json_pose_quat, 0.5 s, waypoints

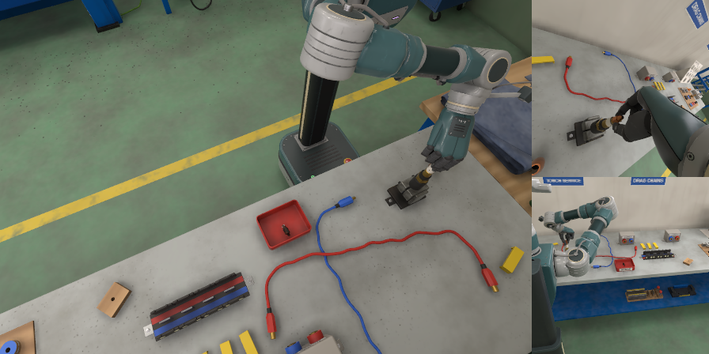R 524 -97 1006, 0 0 -100, 75 -66 0, 1, tips 14 35 124, 16 58 126, 7 44 66, -10 40 59, -21 39 53. Base. Camera 669 -594 1608, -43 16 -89, 42 91 -3
{"arm": {"position": [0.524, -0.097, 1.006], "rotation": [0.002, 0.912, 0.410, -0.001], "gripper": 0.001, "thumb": [0.014, 0.035, 0.124], "index": [0.016, 0.058, 0.126], "middle": [0.007, 0.044, 0.066], "ring": [-0.010, 0.040, 0.059], "little": [-0.021, 0.039, 0.053]}, "base": [0.000, 0.000, 0.000]}

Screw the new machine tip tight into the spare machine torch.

{"arm": {"position": [0.522, -0.096, 1.007], "rotation": [0.005, 0.990, -0.139, -0.001], "gripper": 0.000, "thumb": [0.017, 0.048, 0.120], "index": [0.019, 0.042, 0.120], "middle": [0.007, 0.045, 0.063], "ring": [-0.010, 0.042, 0.056], "little": [-0.021, 0.040, 0.052]}}
